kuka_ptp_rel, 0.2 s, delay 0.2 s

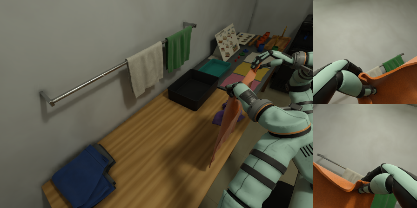R joints 132 76 -29 107 107 -106 98, 492 -164 1292, 62 44 -65, 74 -4 67, 0, tips 12 39 105, 19 46 106, 5 50 108. L joints 148 67 -54 103 99 -89 101, 501 38 1292, 56 -51 -66, -74 6 -67, 0, tips 17 -25 106, 17 -37 95, 4 -33 90. Torso joints 71. Base. Camera 387 491 1644, 54 -50 -68, -73 -68 -9

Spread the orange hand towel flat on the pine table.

; hold
